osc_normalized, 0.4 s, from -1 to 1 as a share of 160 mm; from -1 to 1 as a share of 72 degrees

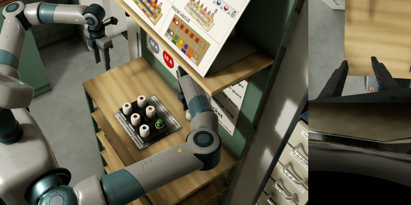R 709 -43 34, 14 -1 -99, -5 -100 0, 56. L 528 355 116, 0 0 -100, 16 -99 0, 56. Base. Camera 54 -696 1202, 37 52 -77, 81 -59 -1

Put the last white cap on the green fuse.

[-0.002, -0.004, -0.001, 0.000, 0.000, 0.000, 0.75, 0.000, 0.000, 0.000, 0.000, 0.000, 0.000, 0.12, 0.000, 0.000, 0.000]
